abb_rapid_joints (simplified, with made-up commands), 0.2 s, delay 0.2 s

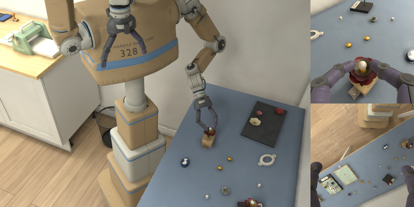R joints 166 7 -127 88 -84 75 57, 299 -175 608, 0 0 -100, 0 100 0, 126, tips 0 -74 146, 0 74 147. L joints 5 42 -76 112 48 -38 118, 356 212 108, 80 -17 -57, -21 -98 0, 22, tips 0 20 146, 0 -19 147. Torso joints 749. Base. Camera 1043 -509 1148, -63 38 -68, 52 85 0
T_ROB_R: MoveAbsJ [165.6,6.5,-127.4,87.8,-84.0,74.6,57.5], v10, fine, tool0;
T_ROB_R: g_MoveTo 126.1;
T_ROB_R: Set_thumb [0.0,-74.4,146.1];
T_ROB_R: Set_index [0.0,73.6,146.7];
T_ROB_L: MoveAbsJ [5.3,42.4,-76.1,112.4,48.2,-37.5,118.4], v10, fine, tool0;
T_ROB_L: g_MoveTo 22.2;
T_ROB_L: Set_thumb [0.0,20.2,146.2];
T_ROB_L: Set_index [0.0,-18.6,146.9];
Set_torso [748.5];
Set_base [0.0,0.0,0.0];

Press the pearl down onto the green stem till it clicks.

T_ROB_L: MoveAbsJ [5.3,43.0,-75.7,114.5,48.8,-38.7,117.1], v50, fine, tool0;
T_ROB_L: g_MoveTo 22.6;
T_ROB_L: Set_thumb [0.0,20.0,146.1];
T_ROB_L: Set_index [0.0,-18.8,146.9];
Set_base [0.1,0.0,0.0];
